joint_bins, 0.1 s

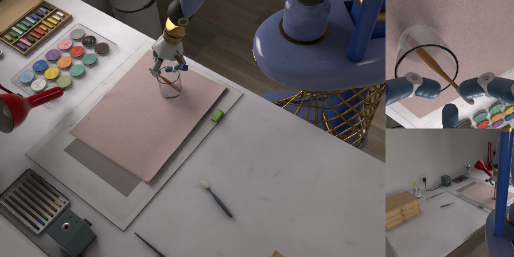R joints -26 27 -18 118 7 16 11, 541 71 118, 35 -3 -93, 93 -10 36, 23, tips 0 -19 132, 17 10 132, -17 10 132. Torso joints 499. Camera 463 1042 1223, 0 -55 -83, -99 12 -8

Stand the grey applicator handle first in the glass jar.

121 126 124 120 127 147 138 43 128 128 128 128 128 128 127 128 128 128
